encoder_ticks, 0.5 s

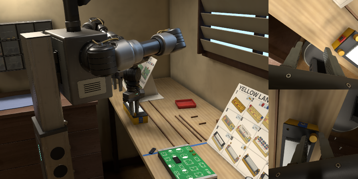R joints 94 -8 -113 120 -67 -8 111, 321 2 839, 0 1 -100, -97 -26 0, 24. L joints 102 47 -118 136 -71 -8 8, 369 303 881, 0 0 -100, 21 -98 0, 47. Torso joints 717. Base. Camera -287 -1177 1415, 44 84 -32, 88 -48 -6
3119,1954,763,3415,1283,1955,3310,24,3209,2587,704,3601,1242,1958,2135,47,717,0,0,2048

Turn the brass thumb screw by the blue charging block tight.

3156,1943,739,3426,1328,1968,2523,24,3221,2588,708,3607,1237,1970,2142,47,710,0,0,2048
